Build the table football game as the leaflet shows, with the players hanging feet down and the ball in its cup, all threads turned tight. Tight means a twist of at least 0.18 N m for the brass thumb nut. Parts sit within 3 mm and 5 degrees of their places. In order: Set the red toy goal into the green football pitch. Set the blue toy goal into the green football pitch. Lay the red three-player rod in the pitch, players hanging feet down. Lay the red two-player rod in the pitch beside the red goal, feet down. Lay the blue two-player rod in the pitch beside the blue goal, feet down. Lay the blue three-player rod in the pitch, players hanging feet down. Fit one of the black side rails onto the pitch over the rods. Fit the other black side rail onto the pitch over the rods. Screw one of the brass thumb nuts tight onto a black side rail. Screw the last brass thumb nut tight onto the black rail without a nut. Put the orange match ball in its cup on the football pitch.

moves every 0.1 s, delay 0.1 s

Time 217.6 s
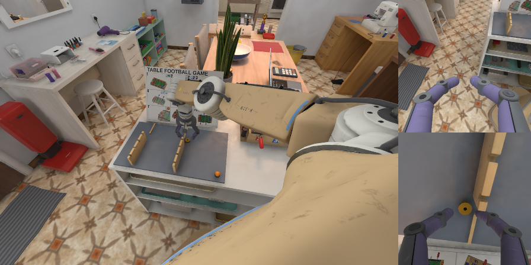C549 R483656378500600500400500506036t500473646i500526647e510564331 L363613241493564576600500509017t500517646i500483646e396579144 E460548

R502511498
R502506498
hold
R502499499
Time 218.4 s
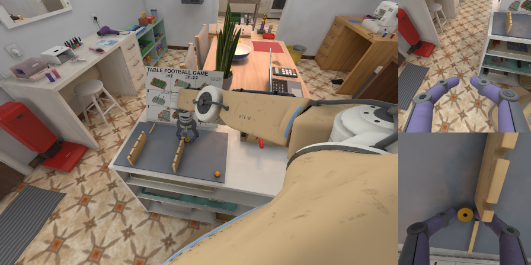C549 R483661378500600500400500506028t500478646i500522647e510568330 L363613241493564576600500509017t500517646i500483646e396579144 E460548

Rt500506500i500495500
Rt500501500i500499500
Rt500504498i500493498
Rt500508496i500487495
Rt500512495i500483493
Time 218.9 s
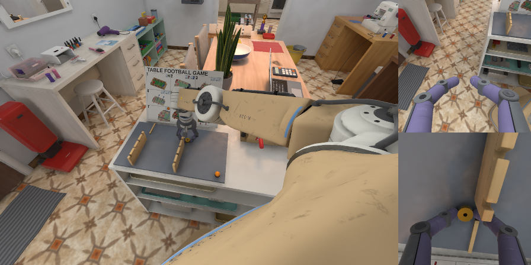C549 R483661378500600500400500506023t500481647i500521647e510568330 L363613241493564576600500509017t500517646i500483646e396579144 E460548

Rt500511496
Rt500511496
hold
hold
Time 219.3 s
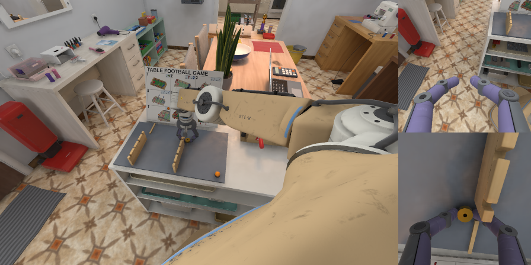C549 R483661378500600500400500506021t500482646i500519646e510568330 L363613241493564576600500509017t500517646i500483646e396579144 E460548

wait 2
Re501497502
hold
R502497499
hold
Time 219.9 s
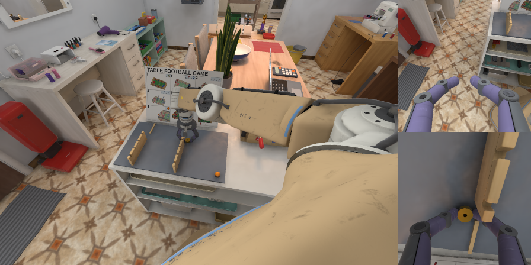C549 R483661378500600500400500506021t500482646i500519646e511567330 L363613241493564576600500509017t500517646i500483646e396579144 E460548

hold
R502489498
R502479498
R502467499
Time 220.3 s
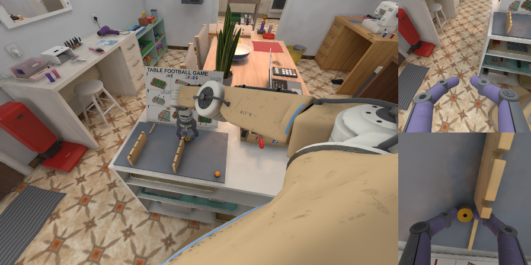C549 R483658378500600500400500506021t500482646i500519646e511566331 L363613241493564576600500509017t500517646i500483646e396579144 E460548

R503457498e513463520
R503452497e517461519
R503453497e514464514
R503462498e508473506
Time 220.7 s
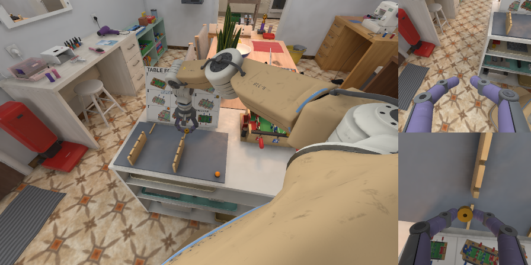C549 R483641378499600501400499506021t500482646i500519646e516551339 L363613241493564576600500509017t500517646i500483646e396579144 E460548

R503473498
R502486498
hold
hold
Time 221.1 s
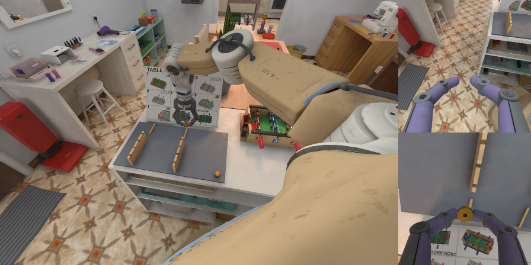C549 R483631378500600500400500506021t500482646i500519646e520542341 L363613241493564576600500509017t500517646i500483646e396579144 E460548

hold
hold
hold
R502500499
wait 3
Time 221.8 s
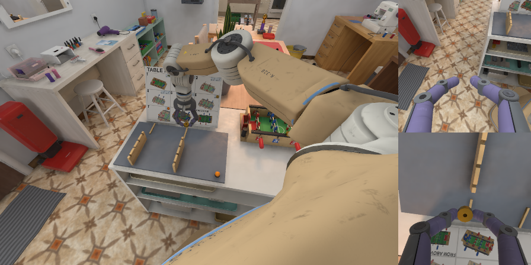C549 R483632377500600500400500506021t500482646i500519646e519542341 L363613241493564576600500509017t500517646i500483646e396579144 E460548

B498499502
B492495510
B483490520
B474485531
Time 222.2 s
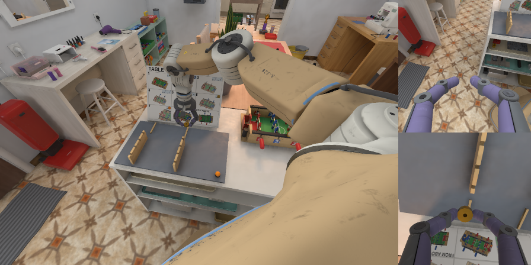C549 R484632377500600500400500506021t500482646i500519646e521542341 L363613241493564576600500509017t500517646i500483646e396579144 E460548

B466480540
B459475549
B453470557
B448466564
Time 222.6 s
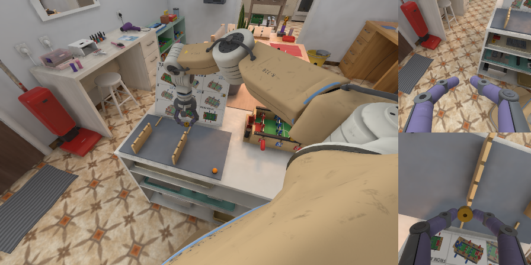C549 R484632378500600500400500506021t500482646i500519646e521542342 L363613241493564576600500509017t500517646i500483646e393579147 E460548

B444464569
B443463571
B441462573
B441462573
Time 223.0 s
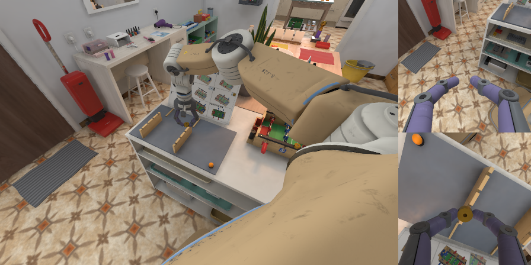C549 R483632378500600500400500506021t500482646i500519646e520542342 L363613241493564576600500509017t500517646i500483646e391579148 E460548

B445464568
B447466565
B452469559
B456472554
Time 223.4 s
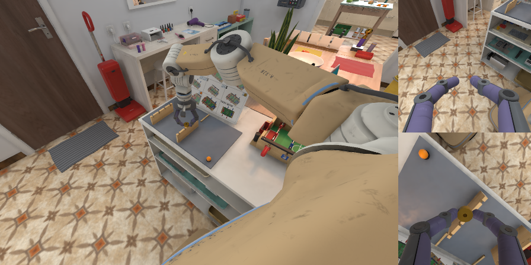C548 R483632378500600500400500506021t500482646i500519646e518543342 L362613241493564576600500509017t500517646i500483646e391579148 E460548

B463477545
B471482535
B480487525
B489493514
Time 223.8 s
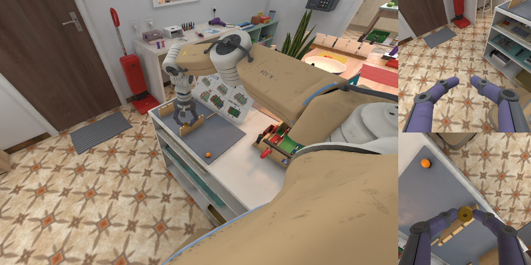C548 R482632378500600500400500506021t500482646i500519646e518543342 L362613241493564576600500509017t500517646i500483646e393579146 E460548

hold
hold
hold
hold
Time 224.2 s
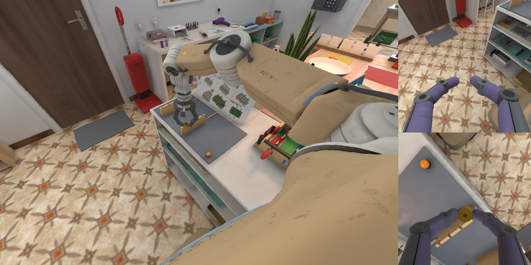C549 R483632378500600500400500506021t500482646i500519646e519543341 L362613241493564576600500509017t500517646i500483646e396579144 E460548

hold
hold
hold
R510499498500496500500
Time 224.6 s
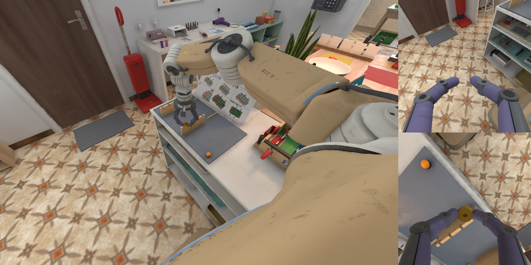C549 R483632378500600500400500506021t500482646i500519646e519542341 L363613241493564576600500509017t500517646i500483646e396579144 E460548

R520499498500492500500
R532499498500488500500
R540500497500485500500
R545499496500482500500
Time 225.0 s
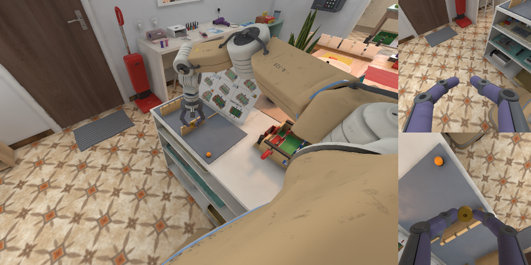C549 R492632377500600500400500493021t500482646i500519646e529540345 L363613241493564576600500509017t500517646i500483646e396579144 E460548

R546499496499481500500
R546499496499481500500
R546500496499481500500
R546500497500481500500
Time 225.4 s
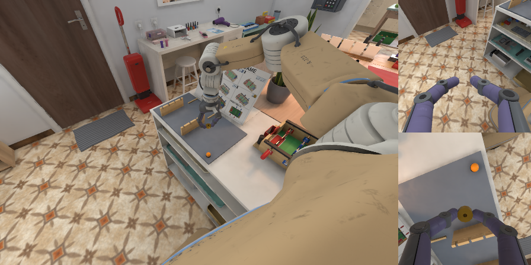C549 R511632376500600500406500466021t500482646i500519646e548537348 L362613241493564576600500509017t500517646i500483646e396579144 E460548

R547500497500481500500
R546500496500481500500
R546500496500481500500
R545500496500481500500e537506490
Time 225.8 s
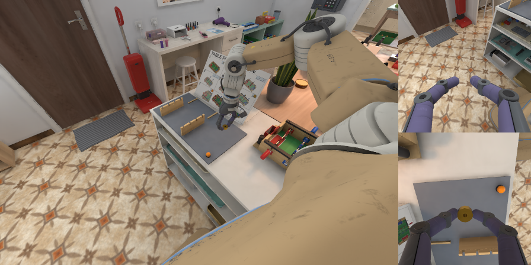C549 R530633375499600500419500441021t500482646i500519646e566536346 L362613241493564576600500509017t500517646i500483646e396579144 E460548

R545499497500481499500e535507489
R546499497500481499500
R546499497500480500500
R545500496500481500500
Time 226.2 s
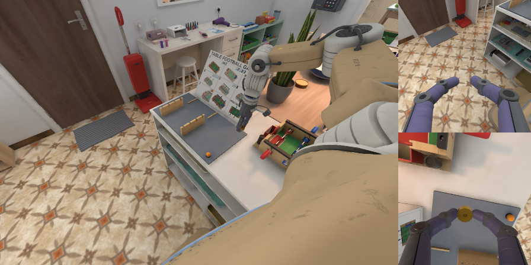C549 R549633374500600500439500421021t500482646i500519646e582538341 L362613241493564576600500509017t500517646i500483646e396579144 E460548

R544500496500481499500
R545500496500480499500
R546499497500480500500
R546499497500480500500
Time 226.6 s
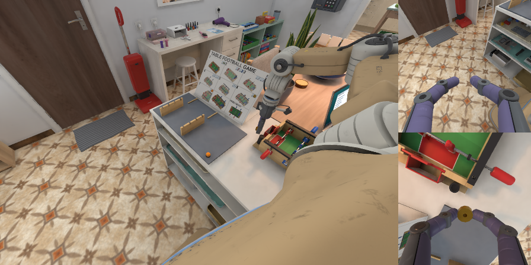C549 R568634373500600500464499407021t500482646i500519646e594541334 L362613241493564576600500509017t500517646i500483646e395579144 E460548

R546499496500481499500
R544500496500481499500
R544500496500481500500
R545499496501480500500
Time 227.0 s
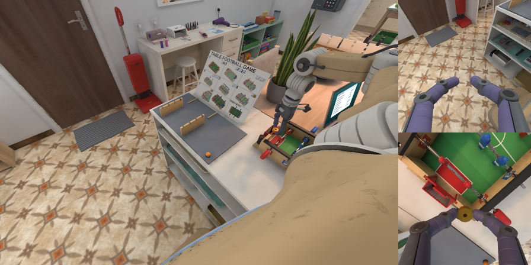C549 R587634372499600499491499400021t500482646i500519646e602544327 L362613241493564576600500509017t500517646i500483646e395579144 E460548

R545499497501480499500
R544499497500481499500
R545499496500481499500
R546499496501480499500
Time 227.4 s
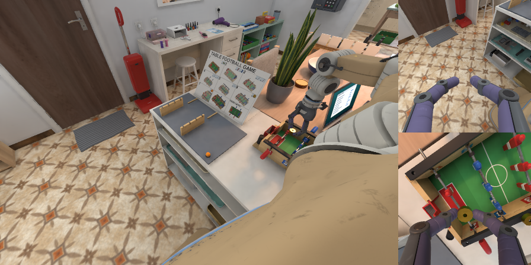C549 R606634371499600499519499402021t500482646i500519646e606546322 L362613241493564576600500509017t500517646i500483646e395579144 E460548

R544500496501480499500
R545500496500480500500
R544500497500481500500
R542500498501482499500
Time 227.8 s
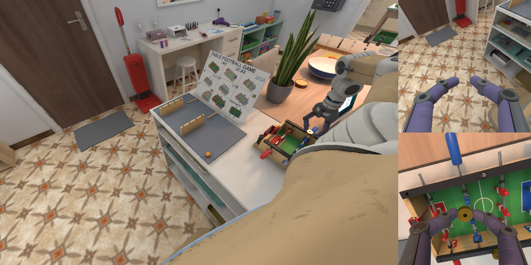C549 R625635369499600499546500411021t500482646i500519646e604545324 L362613241493564576600500509017t500517646i500483646e395579144 E460548

R538500498501484499500e485513514
R529503498501488499500e490517507
R518507497500492500500e497514501
R509505498e500508497
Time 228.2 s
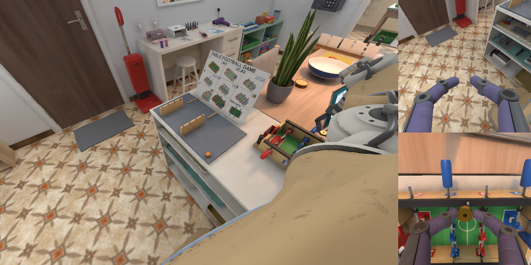C549 R639637369500600500563500423021t500482646i500519646e598550329 L362613241493564576600500509017t500517646i500483646e395579144 E460548

Re501501499
hold
R500498498501500499500
hold
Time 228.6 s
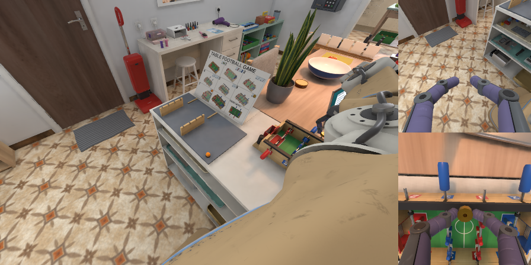C549 R641638369500600499565500424021t500482646i500519646e598552329 L362613241493564576600500509017t500517646i500483646e395579144 E460548

hold
R500500499
R500502499
R500504499
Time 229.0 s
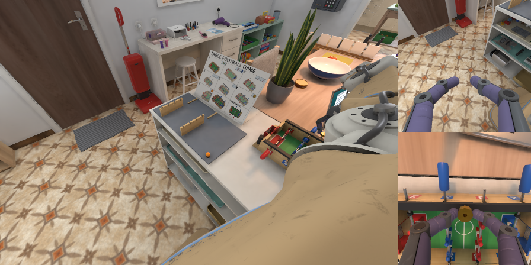C549 R641638369500600500565500424021t500482646i500519646e599551329 L362613241493564576600500509017t500517646i500483646e395579144 E460548

R500504499
hold
hold
hold
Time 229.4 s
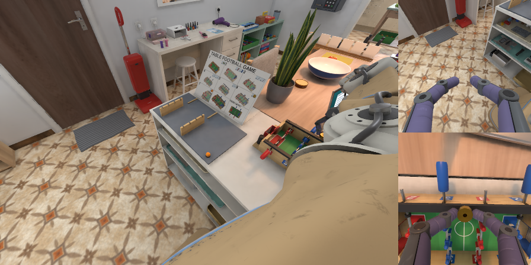C549 R641640369500600500565500424020t500482646i500519646e599552328 L362613241493564576600500509017t500517646i500483646e395579144 E460548

hold
hold
R498497499
Rt500510497i500487496
R499498499t500508497i500489497
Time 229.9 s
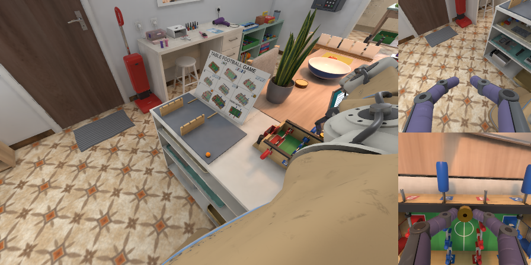C549 R640640369501600500565500424020t500482646i500519646e599551328 L362613241493564576600500509017t500517646i500483646e395579144 E460548

hold
hold
R500500499
R499501498
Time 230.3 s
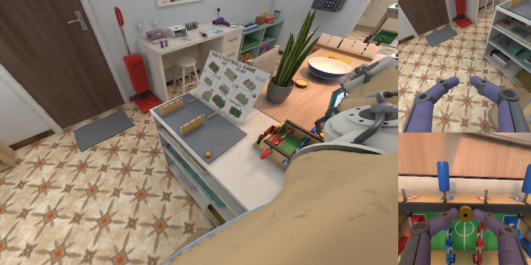C549 R640640369500600500565500424021t500482646i500520646e599551328 L362613241493564576600500509017t500517646i500483646e395579144 E460548

R499502498
R500502498500504501500
R500501498500522500500
R500499499500541500500
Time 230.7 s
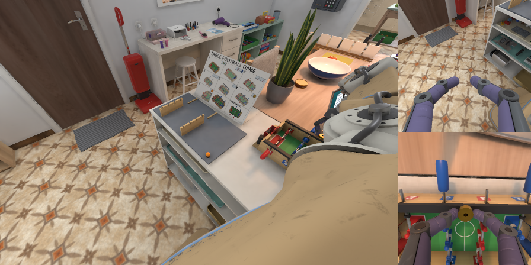C549 R640641369500600500563500423021t500483646i500520646e599552328 L362613241493564576600500509017t500517646i500483646e395579144 E460548

R500498499500550500500
R500499498500553500500t500508497i500487495
R500499498500554500500t500509497i500485495
R500498498500553500500t500511496i500484494
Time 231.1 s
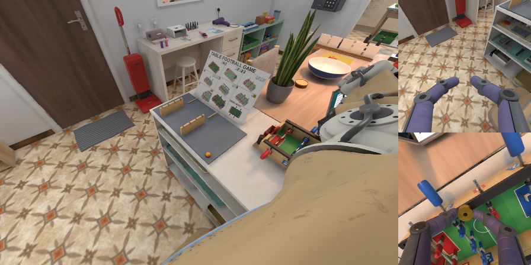C549 R640641369500600500501500400020t500482646i500519646e599553329 L362613241493564576600500509017t500517646i500483646e395579144 E460548

R500498498500554500500e493512503
R499499499500553500500i500486495
R499499498500553500500
R499498498500552500500
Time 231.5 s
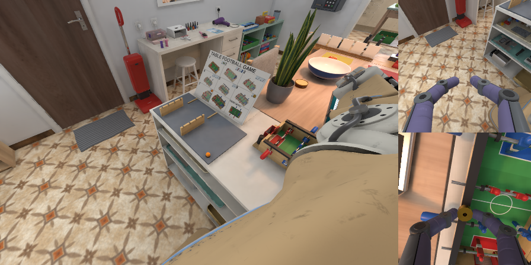C549 R640642369500600500430500428019t500482646i500518646e596558330 L362613241493564576600500509017t500517646i500483646e395579144 E460548

R499498498500553500500e499501501
R499499498500554500500
R499498498500553500500e500500500
R499498498500552500500
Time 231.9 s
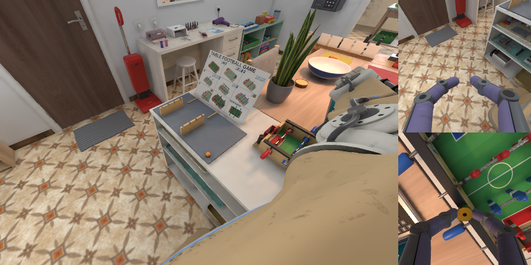C549 R640641369500600500400500498019t500482646i500518646e595559330 L362612241493564576600500509017t500517646i500483646e395579144 E460548

R499499499500553501500e500500500
R498499499500554501500e502497499
R498498499500553500500
R498498499500554500500e499500501
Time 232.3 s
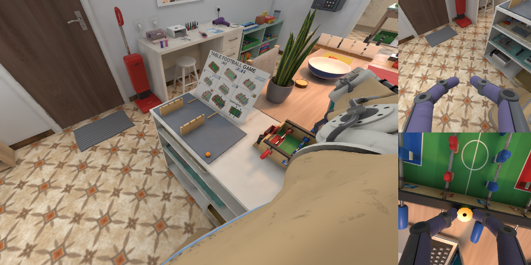C549 R640641369500600500427500568019t500482646i500518646e595559330 L362613241493564576600500509017t500517646i500483646e395579144 E460548

R498499499500553500500
R498499499501554500500e500500500
R499498499501553500500e502497499
R499498499501554501500
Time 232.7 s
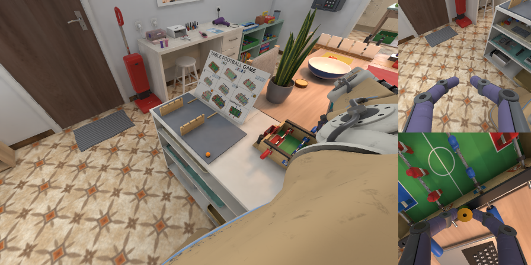C549 R640641369501600500496500600019t500482646i500518646e595559330 L362612241493564576600500509017t500517646i500483646e395579144 E460548

R499498500500554500500e500500500
R499498500500553500500
R499498499501552500500
R499499499501549500500
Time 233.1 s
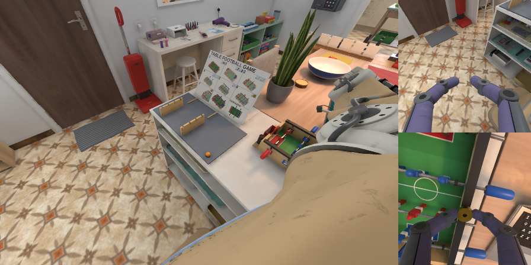C549 R640641369500600499568500573019t500482646i500518646e595559330 L362612241493564576600500509017t500517646i500483646e395579144 E460548

R499499500500531500500
hold
hold
R500498499
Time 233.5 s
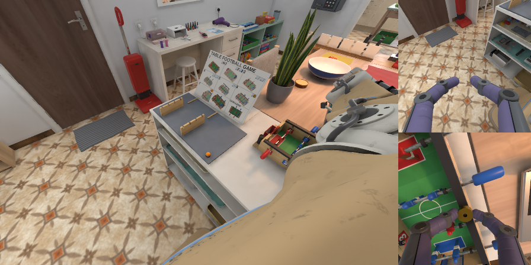C549 R640641369500600499594500534019t500483646i500518646e594560330 L362612241493564576600500509017t500517646i500483646e395579144 E460548

hold
hold
Rt500508497i500488496
R500499499501494500500t500503499i500496499
R500499499500475500500t500499500i500501500
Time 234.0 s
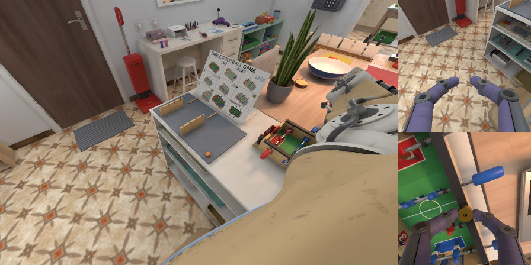C549 R640641369500600500594500534019t500483646i500518646e594560330 L362612241493564576600500509017t500517646i500483646e395579144 E460548

R499498499500456500500t500497500i500503500
R499498500500446500500t500495500i500505500
R500498499500444500500i500503500
R501498498500444500500t500498500i500501500
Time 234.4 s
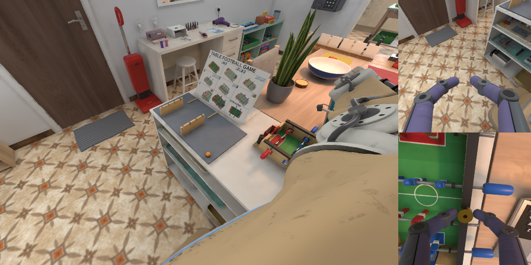C549 R640641369500600500563500577026t500479646i500522646e596558330 L362612241493564576600500509017t500517646i500483646e395579144 E460548

R501498498500444501500t500498500
R500499498500446500500i500501500
R500499499500444500500
R500498499500444500500
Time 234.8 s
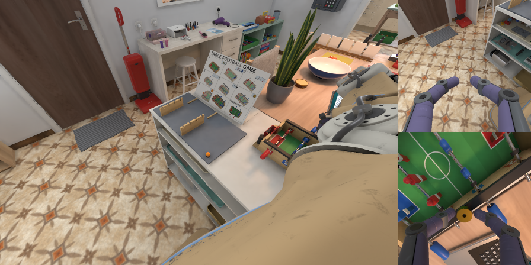C549 R640641369500600500488500599031t500476646i500523646e598554329 L362612241493564576600500509017t500517646i500483646e395579144 E460548

R500498499500446500500
R500498499500446500500
R500498498500446500500
R500498499500444500500
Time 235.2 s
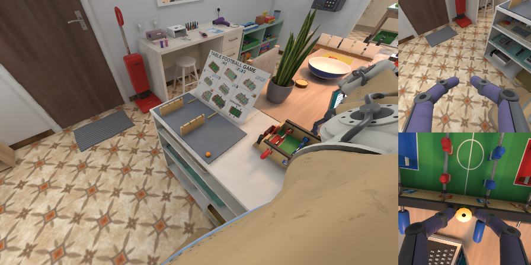C549 R640641369500600500420500560032t500476646i500524647e599553328 L362612241493564576600500509017t500517646i500483646e395579144 E460548

R500498499500445500500
R499499499500444500500
R500498499500445500500
R500498499500445500500
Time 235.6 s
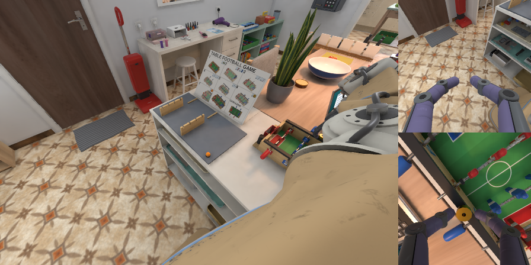C549 R640641369500600500402500483032t500476646i500524647e599552328 L362612241493564576600500509017t500517646i500483646e395579144 E460548

R500498499500446500500
R500498499500445500500e499501499
R500499498500445501500
R500499498500444500500
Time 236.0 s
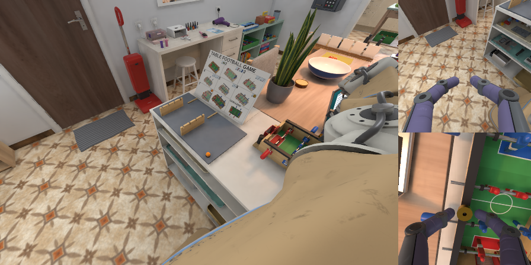C549 R640641369500600500444500417032t500476646i500524647e599552328 L362612241493564576600500509017t500517646i500483646e395579144 E460548

R500498499501445500500
R500498499501446500500e499503501
R500498499500445500500
R500499498500445500500
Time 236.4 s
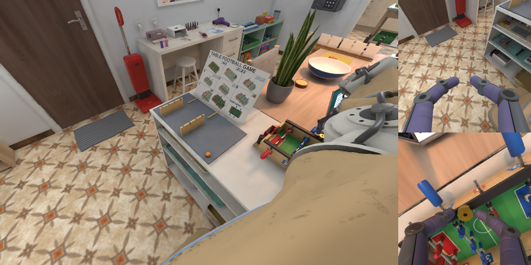C549 R640641369500600500521500402032t500476646i500524647e600552328 L362613241493564576600500509017t500517646i500483646e395579144 E460548

R499498499500445500500
R500498499500444500500
R500498499500448500500t500505500i500495500
R500499499500466500500
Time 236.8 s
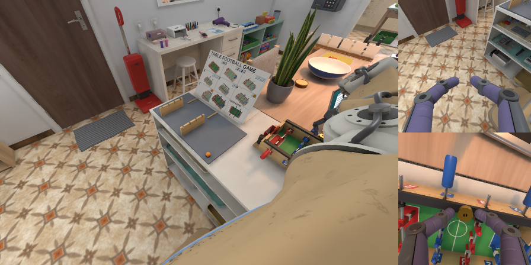C549 R640641369500600500585500448032t500476646i500524647e600551328 L362612241493564576600500509017t500517646i500483646e395579144 E460548

R500498498500485500500t500505500i500495500
R500498498500494500500t500505500i500495500
R500498499500497500500t500505500i500499500
R500498499500497500500t500502499i500496498
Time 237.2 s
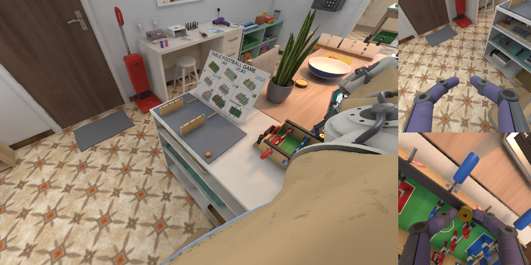C549 R640641369500600500598500478023t500481646i500520647e600551328 L362612241493564576600500509017t500517646i500483646e395579144 E460548

R500498499500501500500t500506497i500489496
R500499499500521500500t500509496i500483494
R500499499500542500500t500510496i500483494
R499498499501554500500t500510496
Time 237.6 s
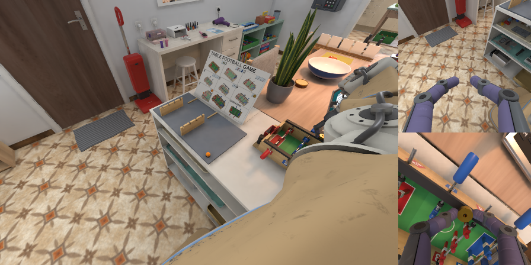C549 R640641369500600499595500469020t500482646i500519646e599552328 L362612241493564576600500509017t500517646i500483646e395579144 E460548

R499498499501556500500
R499498499500556500500
R499498498500557500500
R499498499500556500500
